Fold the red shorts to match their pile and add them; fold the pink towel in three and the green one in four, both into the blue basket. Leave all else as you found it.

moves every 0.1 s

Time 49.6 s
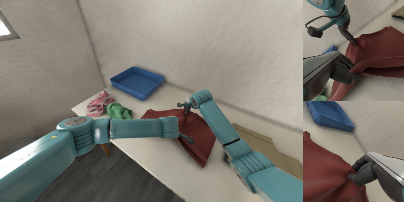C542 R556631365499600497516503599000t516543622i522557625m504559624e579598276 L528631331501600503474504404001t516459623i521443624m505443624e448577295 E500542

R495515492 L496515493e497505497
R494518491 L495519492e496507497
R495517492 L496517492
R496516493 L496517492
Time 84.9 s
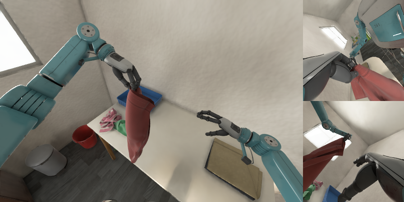C542 R565614330433557547454418533096t515488623i522606624m504607625e605605231 L482568340523597490411525538000t517452621i524440626m504444624e420556302 E500542

hold
hold
hold
hold
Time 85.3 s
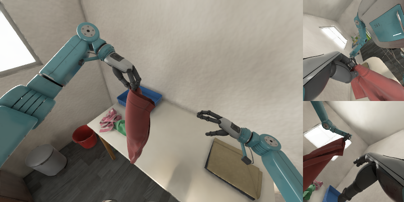C542 R565614330433557547454418533096t515488623i522606624m504607625e605605231 L482568340523597490411525538000t517452621i524440626m504444624e420556302 E500542

hold
hold
hold
hold
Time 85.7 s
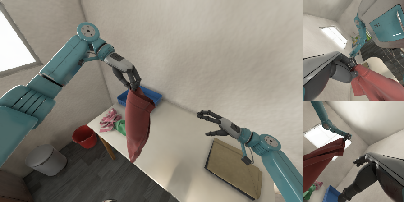C542 R565614330433557547454418533096t515488623i522606624m504607625e605605231 L482568340523597490411525538000t517452621i524440626m504444624e420556302 E500542

hold
hold
hold
hold
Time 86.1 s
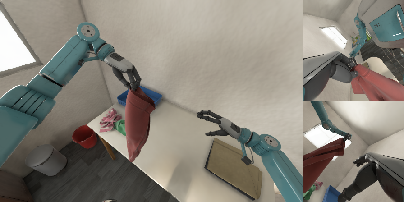C542 R565614330433557547454418533096t515488623i522606624m504607625e605605231 L482568340523597490411526538000t517452621i524440626m504444624e420556302 E500542

hold
hold
hold
hold
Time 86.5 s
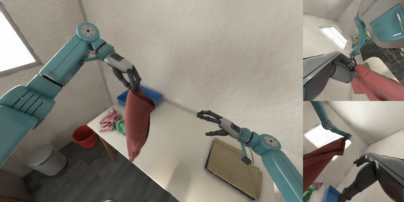C542 R565614330433557547454418533096t515488623i522606624m504607625e605605231 L482568340523597490411526538000t517452621i524440626m504444624e420556302 E500542

hold
hold
hold
hold
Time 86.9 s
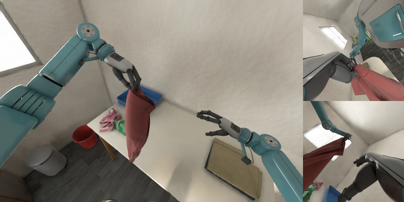C542 R565614330433557547454418533096t515488623i522606624m504607625e605605231 L482568340523597490411526538000t517452621i524440626m504444624e420556302 E500542

hold
hold
hold
hold
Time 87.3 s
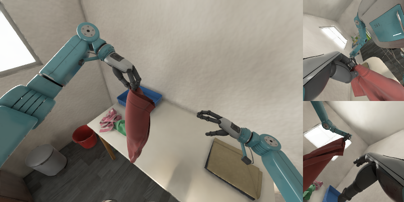C542 R565614330433557547454418533096t515488623i522606624m504607625e605605231 L482568340523597490411525538000t517452621i524440626m504444624e420556302 E500542

hold
hold
hold
hold
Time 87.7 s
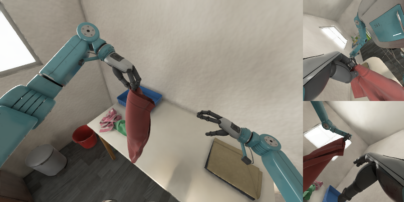C542 R565614330433557547454418533096t515488623i522606624m504607625e605605231 L482568340523597490411525538000t517452621i524440626m504444624e420556302 E500542

hold
hold
hold
hold
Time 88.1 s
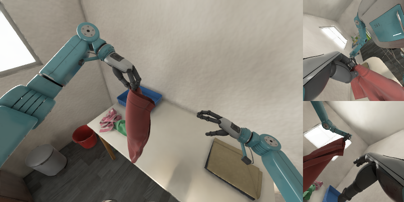C542 R565614330433557547454418533096t515488623i522606624m504607625e605605231 L482568340523597490411526538000t517452621i524440626m504444624e420556302 E500542

hold
hold
hold
hold
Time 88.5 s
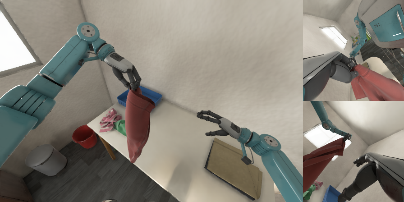C542 R565614330433557547454418533096t515488623i522606624m504607625e605605231 L482568340523597490411526538000t517452621i524440626m504444624e420556302 E500542

hold
hold
hold
hold
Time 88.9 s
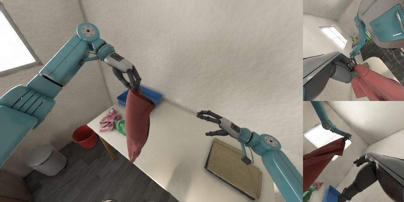C542 R565614330433557547454418533096t515488623i522606624m504607625e605605231 L482568340523597490411526538000t517452621i524440626m504444624e420556302 E500542

hold
hold
hold
hold
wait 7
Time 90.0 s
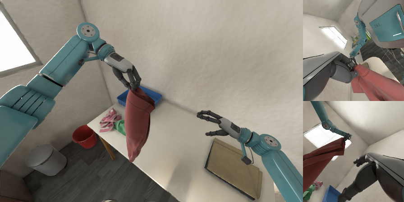C542 R565614330433557547454418533096t515488623i522606624m504607625e605605231 L482568340523597490411525538000t517452621i524440626m504444624e420556302 E500542

hold
hold
hold
Rt500496499i500506498m501502499
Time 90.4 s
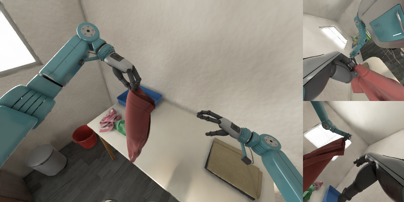C542 R565614330433557547454418533096t515488623i522606624m504607625e605605231 L482568340523597490411525538000t517452621i524440626m504444624e420556302 E500542

Rt499488494i500514492m500510494
Rt498481488i499518488m500518488
Rt499482487i500518487m500518487
Rt504487489i500513489m500512490
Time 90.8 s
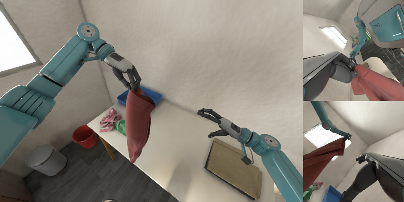C542 R565614330433557547454418533096t514470612i521623614m504623615e605605231 L482568340523597490411526538000t517452621i524440626m504444624e420556302 E500542

Rt504494494i500506493m500507494
Rt501498497
Rt498499498m500502498
Rt498500499i500501499
